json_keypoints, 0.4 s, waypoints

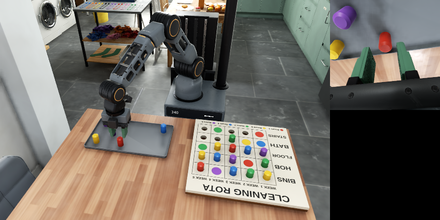R 508 -213 1002, 0 0 -100, -4 100 0, 38. Base. Camera 1215 131 1665, -79 -18 -59, -21 98 -1
{"arm": {"points": [508.2, -213.7, 1122.3, 508.9, -242.2, 1002.2, 506.8, -184.5, 1002.4]}, "base": [0.0, 0.0, 0.000]}

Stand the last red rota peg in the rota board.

{"arm": {"points": [509.0, -213.3, 1087.9, 509.7, -241.8, 967.9, 507.6, -184.1, 968.0]}}
